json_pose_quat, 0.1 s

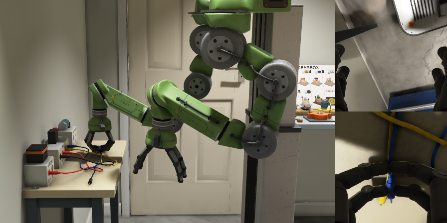R 495 -290 13, 3 -2 -100, 96 27 3, 0, tips 17 -9 131, 18 5 131, -18 10 129, -18 -11 130. L 257 113 76, 4 -9 -100, -93 35 -7, 126, tips 18 74 147, 18 -74 147, -18 -74 147, -18 74 147. Base. Camera 282 1348 550, -4 -97 -22, -100 4 1
{"right": {"position": [0.495, -0.290, 0.013], "rotation": [0.017, 0.604, 0.797, 0.003], "gripper": 0.000, "thumb": [0.017, -0.009, 0.131], "index": [0.018, 0.005, 0.131], "middle": [-0.018, 0.010, 0.129], "ring": [-0.018, -0.011, 0.130]}, "left": {"position": [0.257, 0.113, 0.076], "rotation": [0.010, 0.568, -0.822, 0.047], "gripper": 0.126, "thumb": [0.018, 0.074, 0.147], "index": [0.018, -0.074, 0.147], "middle": [-0.018, -0.074, 0.147], "ring": [-0.018, 0.074, 0.147]}, "base": [0.000, 0.000, 0.000]}

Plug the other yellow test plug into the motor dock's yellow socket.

{"right": {"position": [0.504, -0.305, 0.036], "rotation": [0.084, 0.541, 0.836, 0.023], "thumb": [0.018, 0.015, 0.110], "index": [0.018, -0.028, 0.098], "middle": [-0.018, -0.021, 0.101], "ring": [-0.018, 0.021, 0.102]}}
